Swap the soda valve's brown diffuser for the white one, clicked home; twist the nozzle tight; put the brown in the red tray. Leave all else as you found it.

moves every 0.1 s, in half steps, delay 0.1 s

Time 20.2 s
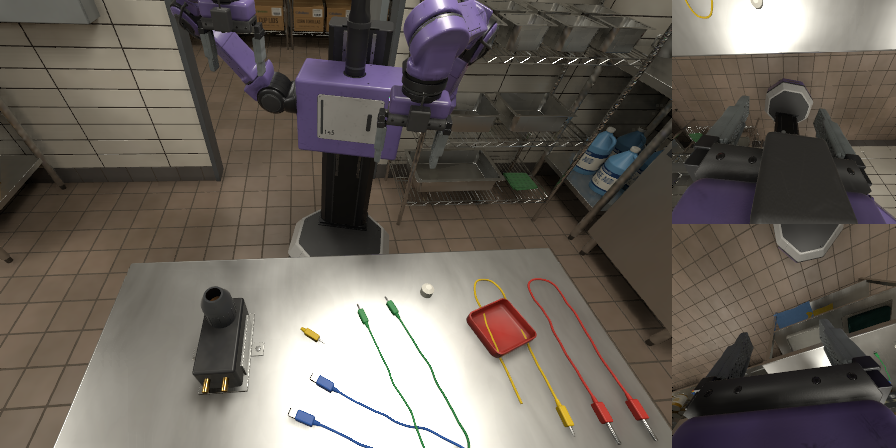C547 R449577430500600500599500487094e410565491 L536593377500600500401500513094e575558449

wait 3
Re490498497 Le504490501
R500502500e485496495 L500502500e506482502
Re479494493 Le508474502
Re477492493 Le508468502
Re477490493 Le510464503
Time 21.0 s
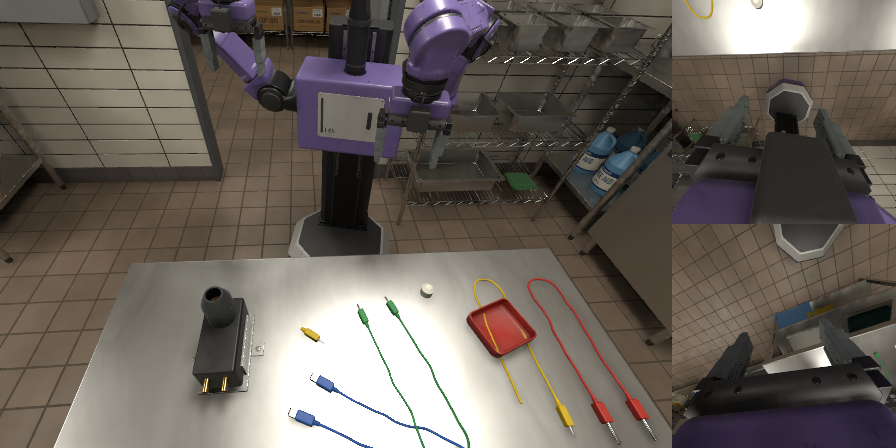C547 R449577430500600500599500487094e408564490 L536593377500600500401500513094e576554449

Re473488492 Le510460503
Re473486492 Le510456503
Re471484491 Le510452501
Re471482491 Le510448501
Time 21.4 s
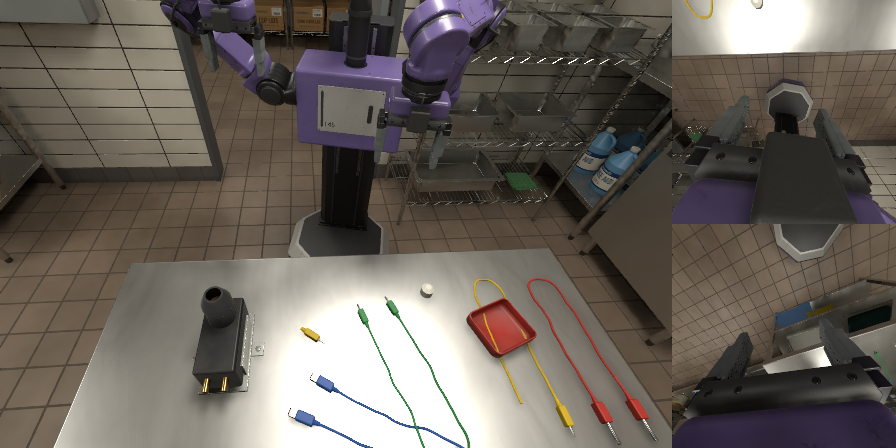C547 R449577430500600500599500487094e404562489 L536593377500600500401500513094e578548449

Re471480491 Le511446499
Re471480491 Le509444499
Re473478492 Le507444498
Re475478492 Le508444496
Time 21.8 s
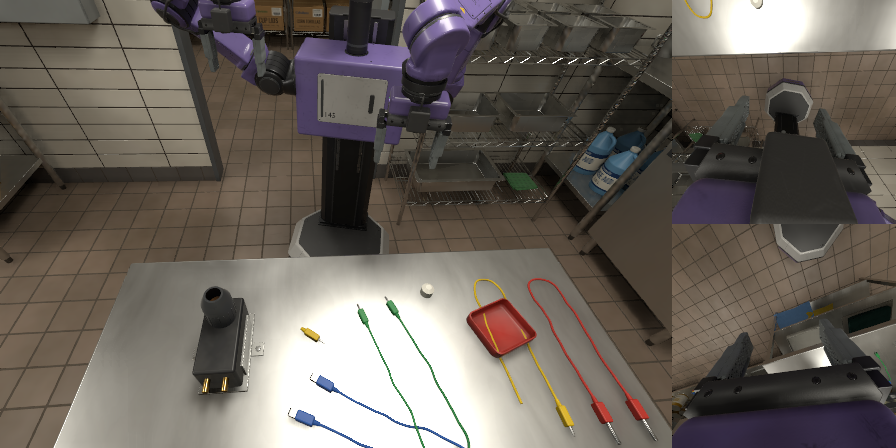C547 R449577430500600500599500487094e399558487 L536593377500600500401500513094e579539449

Re477478495 Le506446495
Re478478495 Le506448494
Re480476496 Le504448493
Re480476496 Le504448493
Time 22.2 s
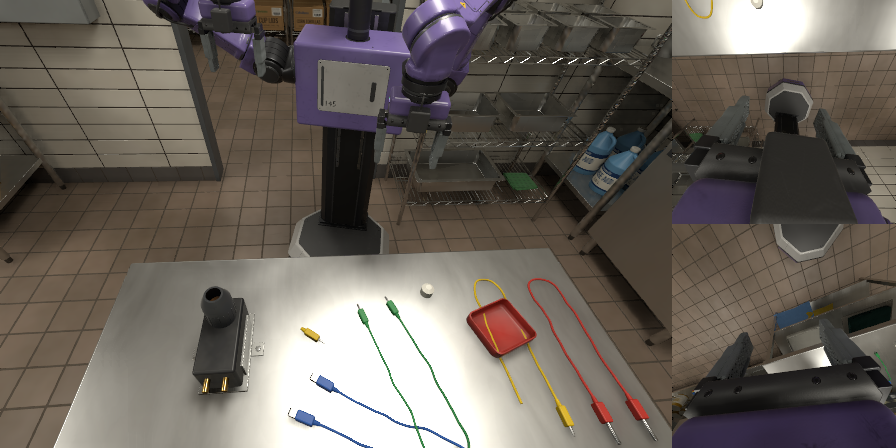C547 R449577430500600500599500487094e396555487 L536593377500600500401500513094e580531448

Re482474497 Le503448490
Re482474497 Le503448490
Re484474497 Le501448490
Re484474497 Le501450490
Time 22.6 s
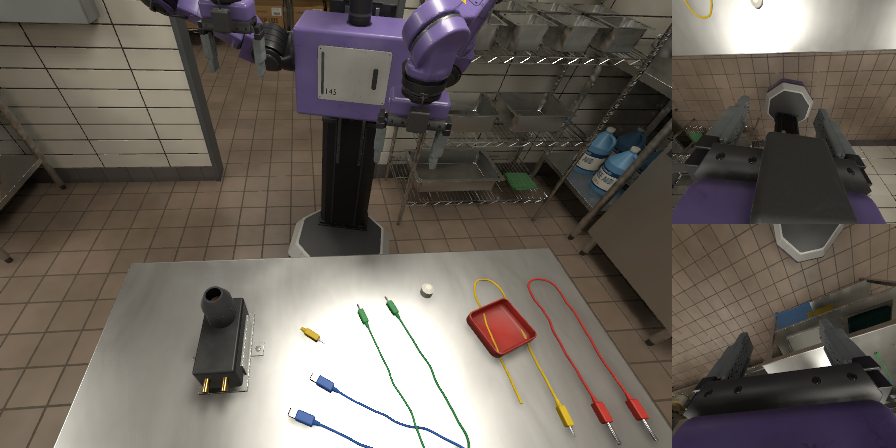C547 R449577430500600500599500487094e393550486 L536593377500600500401500513094e580522447

Re488476498 Le499456489
R500498500e490480499 Le499464491
Re492482500 L500498500e500470492
Le500476494
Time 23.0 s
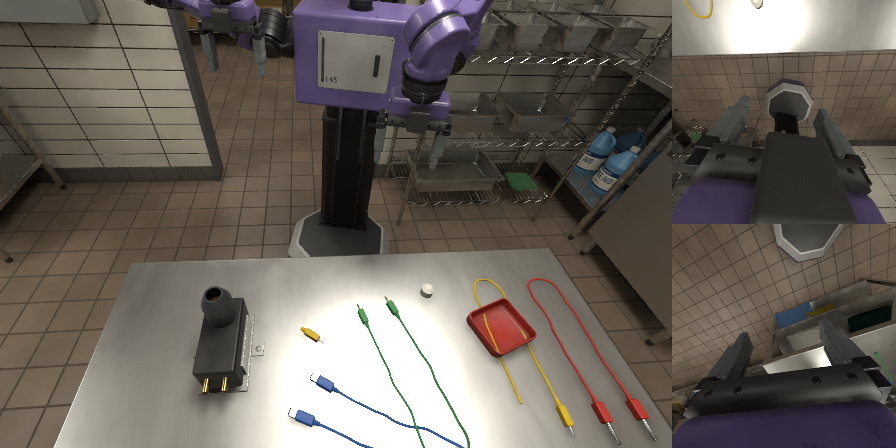C547 R449577430500600500599500488094e391547486 L536593377500600500401500513094e580516445

hold
Re496492499 Le499486497
hold
hold
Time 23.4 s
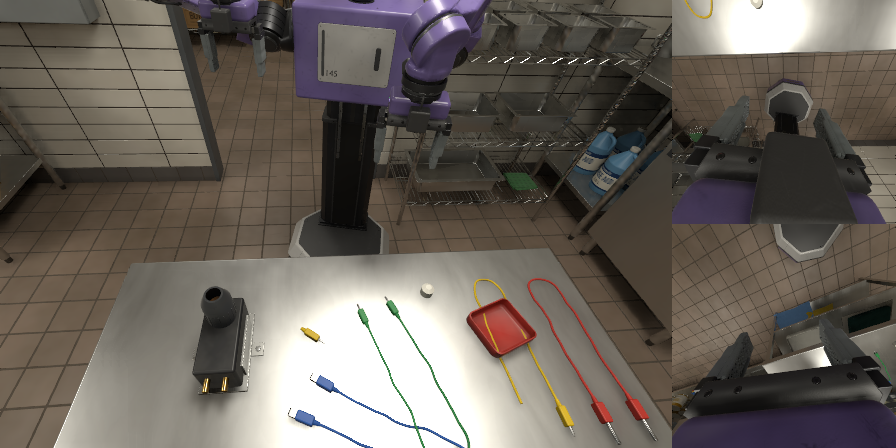C547 R449577430500600500599500487094e390546486 L536593377500600500401500513094e580513444

hold
hold
B501500500
B507500496
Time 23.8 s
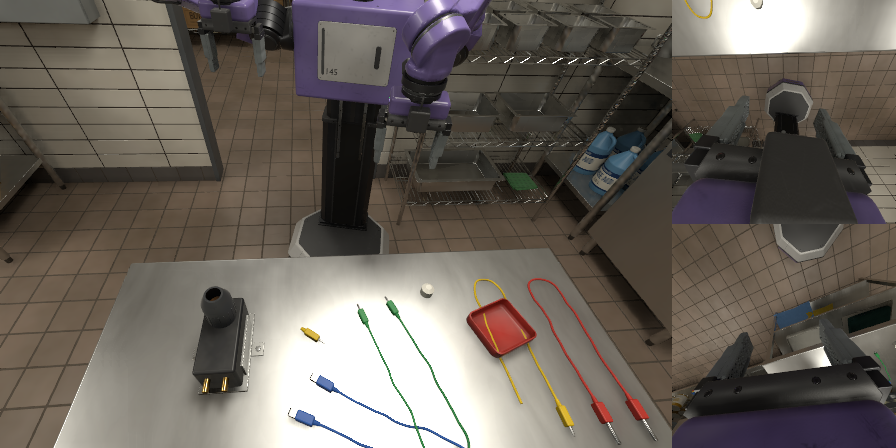C547 R449577430500600500599500487094e390545485 L536593377500600500401500513094e580513444

R500498500 B519500490
B533500483
B545499478
B554499472
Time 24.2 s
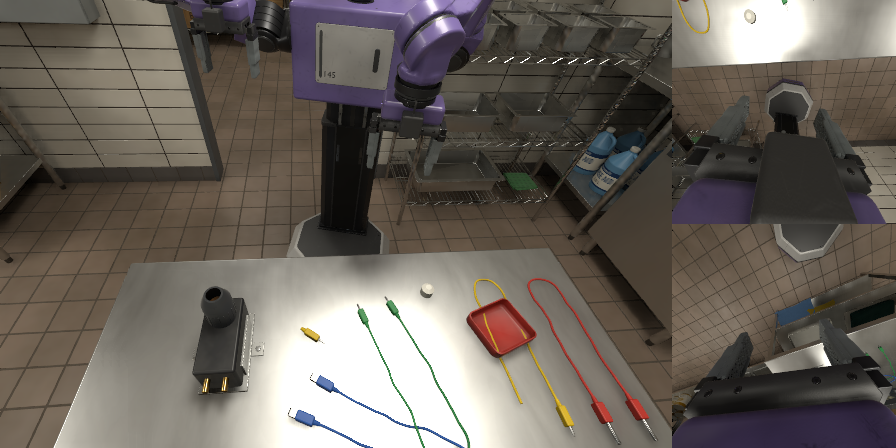C547 R443576420500600500598500482094e387545479 L527593362500600500402500518094e575513430

B561498469
B564498468
L497498501 B564498469
R499500502 B560498472
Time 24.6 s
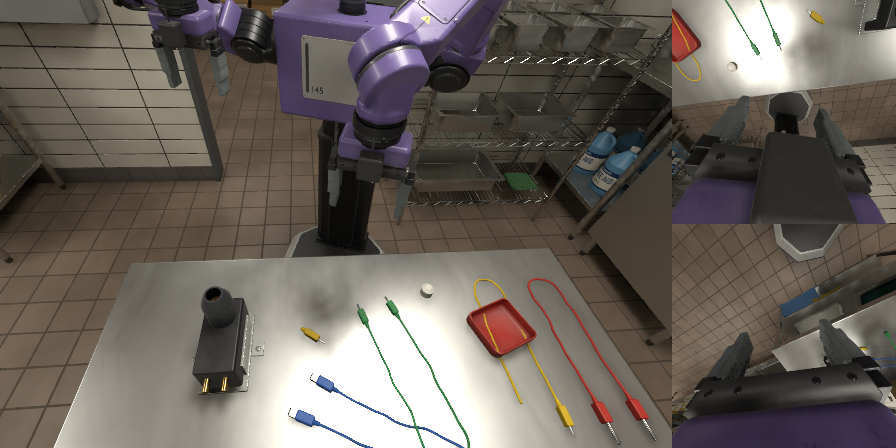C547 R430577400500600500596500473094e381545465 L508593335500600500404500527094e563513399

B553499474
B543499479
B531499485
R504496508 L506494508 B517500491
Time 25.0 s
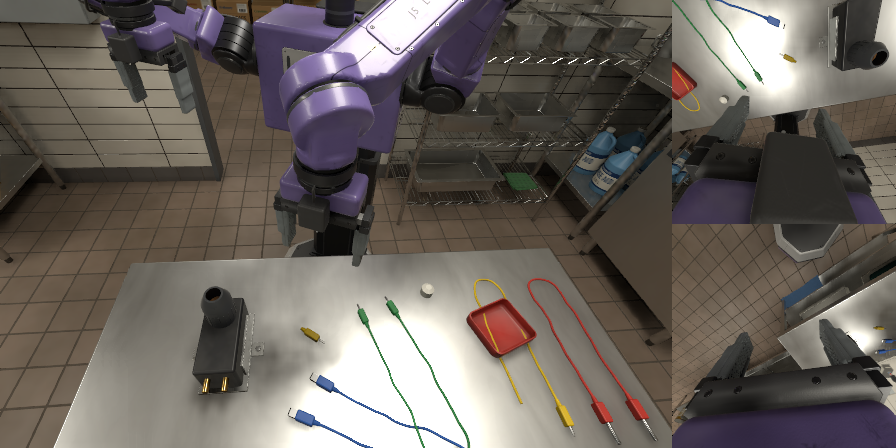C547 R421577389500600500595500468094e375545456 L496594320500600501405500532094e553513378

hold
hold
hold
L500500500
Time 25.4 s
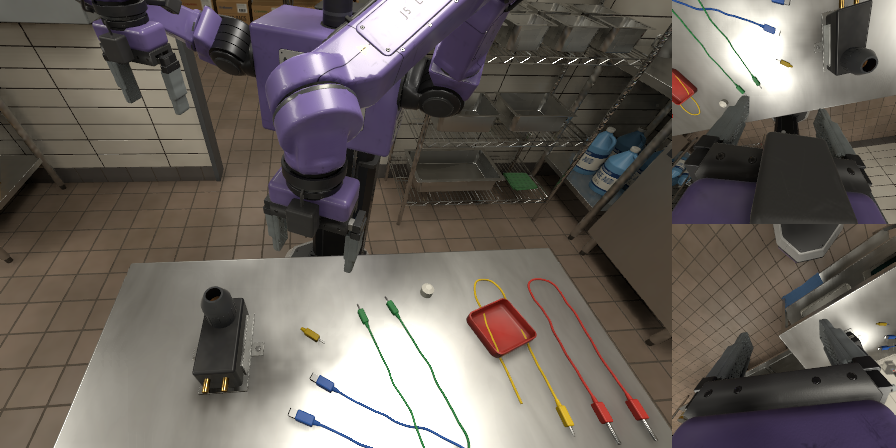C547 R421576390500600500595500468094e375545455 L496593320500600500405500532094e552513376

hold
hold
hold
hold
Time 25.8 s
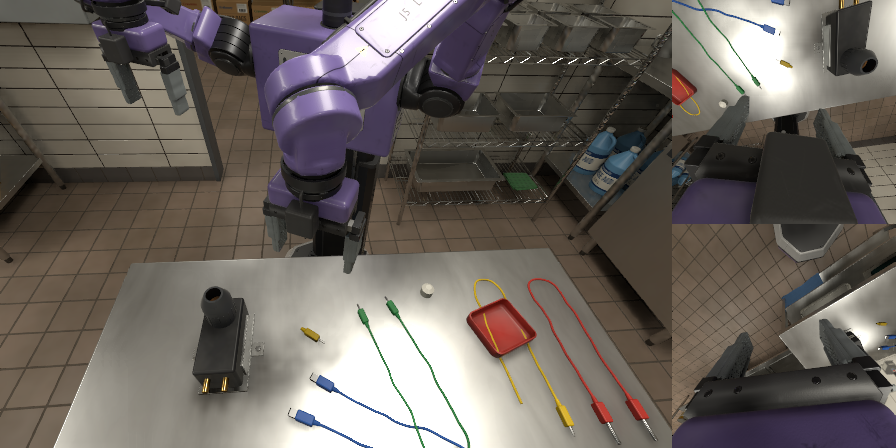C547 R421577389500600500595500468094e375545455 L495593319500600500405500532094e552513376

hold
hold
hold
R507506485500500500478 L500512506500500500460
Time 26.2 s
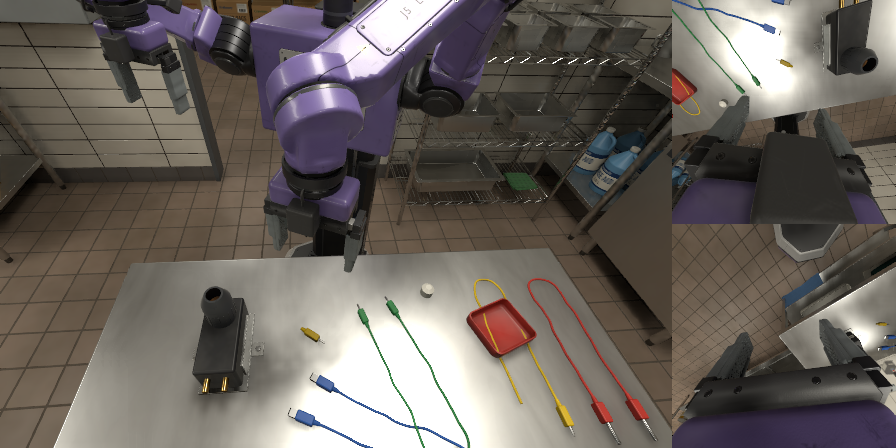C547 R421577389500600500595500468094e375545455 L496593320500600500405500532094e552513376

R516512469 L499526516500500500460
R531524436 L500554534500500500479
R542534406 L499576544
R552544382e532476386 L500586548
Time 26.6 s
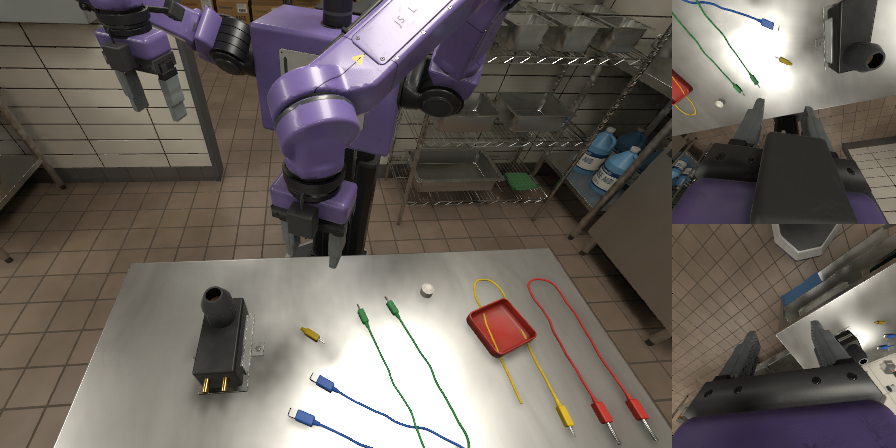C547 R425579382500600500595500468072e377542448 L495600324500600500405500532052e552513377

R560550368e542484373 L500580546
R564552363e550494369 L499562537
R565554361e558502369 L500544527
R565552361e565510372 L499524516
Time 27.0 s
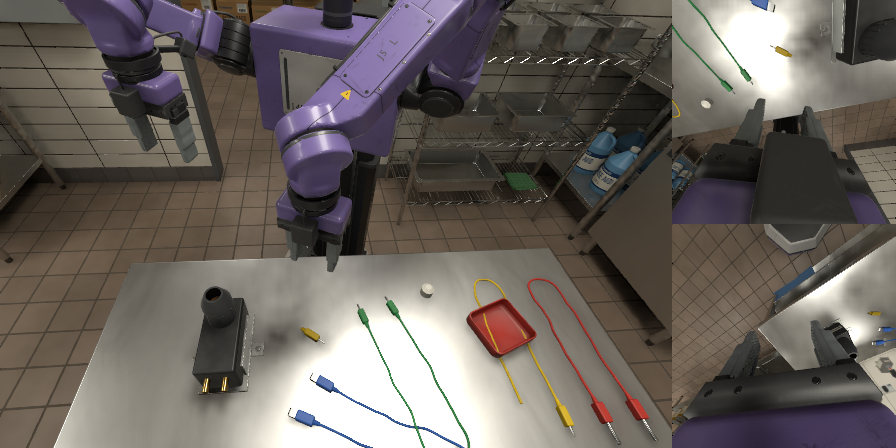C547 R434587360500600501595501468072e385540427 L495611330500600500405500532052e550513377

R565554361e574518377
R565554359e584526380
R565554359e593534385
R565552361e603540392
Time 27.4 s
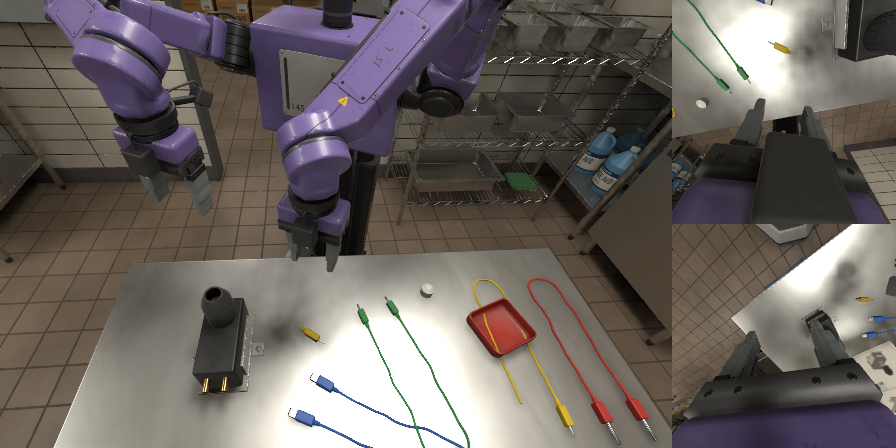C547 R446597335500600501595501468072e398543407 L495612331500600500405500532052e550513377

R563552367e608548402
R557548379
R548544400
R532540430
